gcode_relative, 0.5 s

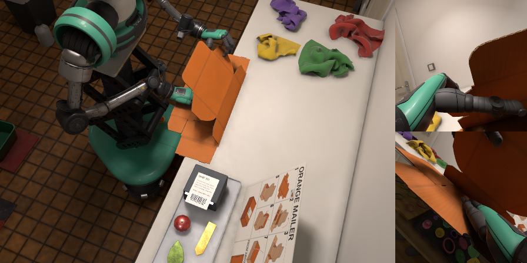R 361 -35 752, 40 9 -91, 89 20 41, 27, tips 55 104 75, 27 141 99, 5 151 104, -18 143 100, -40 123 85. L 439 115 933, 70 -31 -64, -71 -16 -69, 39, tips 102 19 75, 20 -33 108, 6 -37 105, -10 -35 102, -21 -38 93. Base. Camera 712 -935 2073, -19 50 -84, 93 36 0

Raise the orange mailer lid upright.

T1 G91 G1 X0.2 Y-0.6 Z-0.4 A0.0 B0.0 C0.0 S8.7
T1 M100 (index) 0.0 -0.7 0.9
T1 M100 (middle) 0.0 -0.3 0.3
T1 M100 (ring) 0.5 -0.2 0.1
T2 G91 G1 X-0.1 Y0.1 Z0.7 A0.0 B0.0 C0.0 S42.1
T2 M100 (index) -0.4 -7.2 0.3
